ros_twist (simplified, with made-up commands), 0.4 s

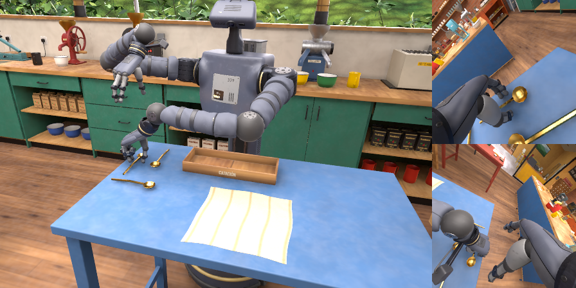R 466 -184 252, 0 0 -100, 100 0 0, 96, tips 15 -12 123, 24 105 124, 6 106 125, -10 40 66, -22 39 60. L 484 -169 15, 0 0 -100, -24 97 0, 34, tips 15 -22 124, 24 -72 125, 6 -71 125, -10 -40 66, -21 -39 60. Base. Camera 1194 577 533, -79 -45 -42, -51 86 2

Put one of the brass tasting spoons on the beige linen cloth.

right_twist: {linear: {x: 0.000, y: 0.000, z: 0.000}, angular: {x: 0.00, y: 0.00, z: 0.00}}
right_gripper: {position: 0.096}
right_thumb: {thumb_x: 0.000, thumb_y: 0.000, thumb_z: 0.000}
right_index: {index_x: 0.000, index_y: 0.000, index_z: 0.000}
right_middle: {middle_x: 0.000, middle_y: 0.000, middle_z: 0.000}
right_ring: {ring_x: 0.000, ring_y: 0.000, ring_z: 0.000}
right_little: {little_x: 0.000, little_y: 0.000, little_z: 0.000}
left_twist: {linear: {x: -0.003, y: 0.003, z: -0.001}, angular: {x: 0.00, y: 0.00, z: 0.00}}
left_gripper: {position: 0.030}
left_thumb: {thumb_x: 0.000, thumb_y: -0.007, thumb_z: 0.000}
left_index: {index_x: 0.000, index_y: 0.008, index_z: 0.000}
left_middle: {middle_x: -0.001, middle_y: 0.007, middle_z: 0.001}
left_ring: {ring_x: 0.000, ring_y: 0.000, ring_z: 0.000}
left_little: {little_x: 0.000, little_y: 0.000, little_z: 0.000}
cmd_vel: {linear: {x: 0.000, y: 0.000}, angular: {z: 0.000}}
